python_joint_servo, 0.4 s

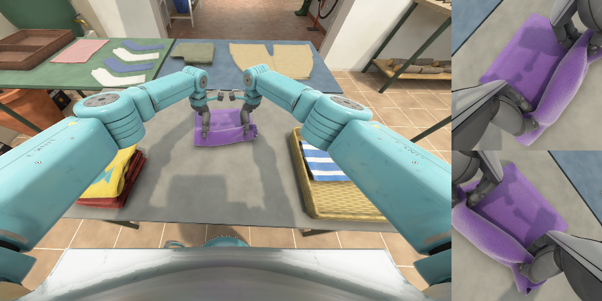R joints 82 0 -80 31 73 -82 22, 574 -89 841, -61 -9 -79, 78 11 -61, 3, tips 19 42 122, 20 67 124, 4 52 127. L joints 84 2 -89 34 83 -82 31, 562 87 839, -65 3 -76, -76 2 65, 5, tips 15 -28 125, 21 -48 125, 6 -49 125. Torso joints 287. Base. Head 0 56. Camera 147 0 1330, 56 0 -83, 0 -100 0
right.servo_j([1.438, 0.006, -1.394, 0.544, 1.282, -1.437, 0.393])
right.gripper.move(0.003)
right.move_thumb(0.019, 0.042, 0.122)
right.move_index(0.020, 0.067, 0.124)
right.move_middle(0.004, 0.052, 0.127)
left.servo_j([1.470, 0.039, -1.551, 0.602, 1.447, -1.428, 0.535])
left.gripper.move(0.005)
left.move_thumb(0.015, -0.028, 0.125)
left.move_index(0.021, -0.048, 0.125)
left.move_middle(0.006, -0.049, 0.125)
torso.move(0.287)
base.move(0.000, 0.000, 0.000)
head.move(0.001, 0.979)

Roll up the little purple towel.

right.servo_j([1.418, 0.052, -1.393, 0.643, 1.284, -1.473, 0.448])
right.gripper.move(0.000)
right.move_thumb(0.020, 0.073, 0.105)
right.move_index(0.020, 0.061, 0.123)
right.move_middle(0.005, 0.034, 0.117)
left.servo_j([1.451, 0.092, -1.551, 0.719, 1.442, -1.439, 0.600])
left.gripper.move(0.000)
left.move_thumb(0.020, -0.073, 0.104)
left.move_index(0.017, -0.022, 0.111)
left.move_middle(0.005, -0.035, 0.118)
head.move(0.003, 0.977)
